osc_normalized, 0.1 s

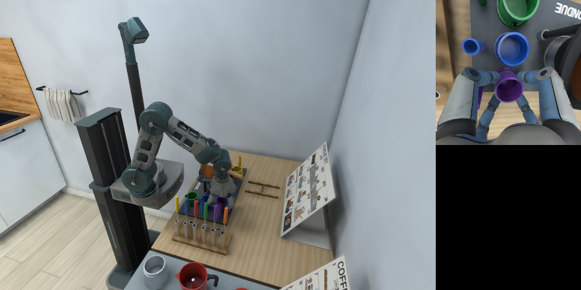R 434 -14 917, -3 20 -98, 62 77 14, 52, tips 0 -35 157, 36 0 157, 0 36 157, -35 0 157. Base. Camera 656 -794 1671, -26 83 -49, 95 30 0

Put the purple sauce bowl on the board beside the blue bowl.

[0.000, -0.001, -0.012, 0.000, 0.000, 0.000, 0.53, 0.000, 0.000, 0.000, 0.000, 0.000, 0.000, 0.000, 0.000, 0.000, 0.000, 0.000, 0.000, 0.000, 0.000, 0.000]
